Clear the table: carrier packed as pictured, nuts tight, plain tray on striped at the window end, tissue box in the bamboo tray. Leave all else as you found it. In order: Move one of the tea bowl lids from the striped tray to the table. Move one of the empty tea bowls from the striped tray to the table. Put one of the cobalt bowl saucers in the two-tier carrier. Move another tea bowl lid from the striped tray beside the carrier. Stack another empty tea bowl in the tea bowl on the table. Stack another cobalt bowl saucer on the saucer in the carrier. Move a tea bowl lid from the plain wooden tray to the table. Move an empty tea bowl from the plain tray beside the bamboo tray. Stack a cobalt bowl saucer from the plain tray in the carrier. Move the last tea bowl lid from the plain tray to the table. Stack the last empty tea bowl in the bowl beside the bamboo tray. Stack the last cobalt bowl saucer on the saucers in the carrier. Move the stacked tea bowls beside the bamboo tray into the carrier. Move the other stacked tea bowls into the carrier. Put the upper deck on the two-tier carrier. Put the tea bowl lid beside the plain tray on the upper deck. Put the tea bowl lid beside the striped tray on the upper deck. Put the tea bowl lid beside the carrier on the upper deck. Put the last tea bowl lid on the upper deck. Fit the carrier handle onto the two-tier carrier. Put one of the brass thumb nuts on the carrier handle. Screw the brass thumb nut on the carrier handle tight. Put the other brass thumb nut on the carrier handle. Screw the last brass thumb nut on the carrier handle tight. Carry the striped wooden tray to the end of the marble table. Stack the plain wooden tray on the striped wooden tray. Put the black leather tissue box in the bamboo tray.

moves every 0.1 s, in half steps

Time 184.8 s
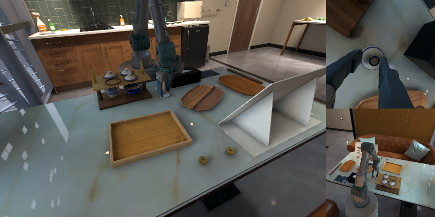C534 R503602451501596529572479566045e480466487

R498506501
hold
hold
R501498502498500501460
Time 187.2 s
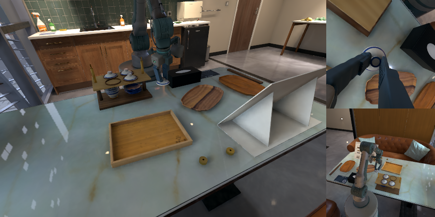C534 R497575437501596529572480566024e472460494

R406446445500498500500
R401452454
R399458467
R395466483
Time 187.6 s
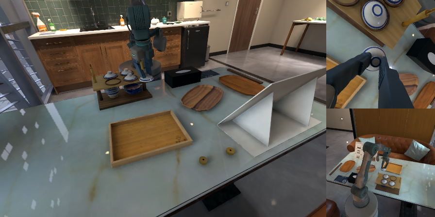C534 R477565427502596529572479566024e464459492

R392474498
R387484515
R385490527
R385494536
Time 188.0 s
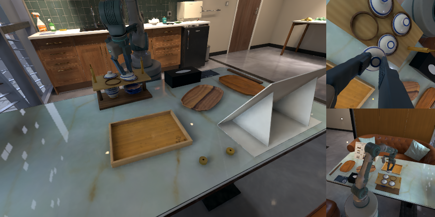C534 R453561429502596529572479566024e455457496

R392498539
R415498533
R444498522
R475498512
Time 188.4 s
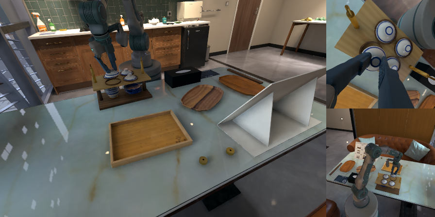C534 R434561435501596528572479566024e449455500

hold
R499498503
hold
hold
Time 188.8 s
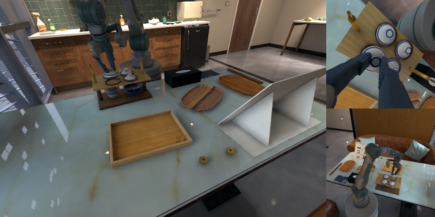C534 R433561435501596529572480566024e448455500

hold
R500514504
R500530504500502500500
R499542503
